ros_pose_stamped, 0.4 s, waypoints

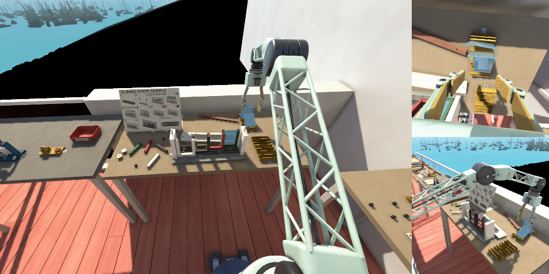R 996 -185 152, -26 0 -97, -6 -100 1, 98. Base. Camera 63 204 783, 72 -5 -69, -7 -100 0
pose: {position: {x: 0.9963, y: -0.1851, z: 0.1515}, orientation: {x: 0.991, y: -0.029, z: -0.129, w: 0.002}}
gripper: {position: 0.0978}
base: {forward: 0.0000, left: 0.0000, turn_left: 0.000}

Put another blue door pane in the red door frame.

pose: {position: {x: 1.0082, y: -0.1940, z: 0.0655}, orientation: {x: 0.991, y: 0.005, z: -0.131, w: 0.002}}
